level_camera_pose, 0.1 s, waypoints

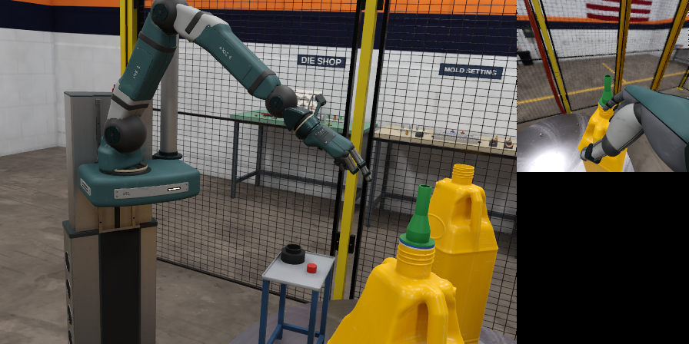R 241 254 1072, 58 76 30, 45 1 -89, 54, tips 15 -1 124, 15 94 126, 7 43 74. Base. Camera 1458, 2 24 97, 100 -6 0
R560564518558576530545501411054t500500500i500500500m500500500 B500500500

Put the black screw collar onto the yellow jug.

R555581543553576538558501418055m500500499
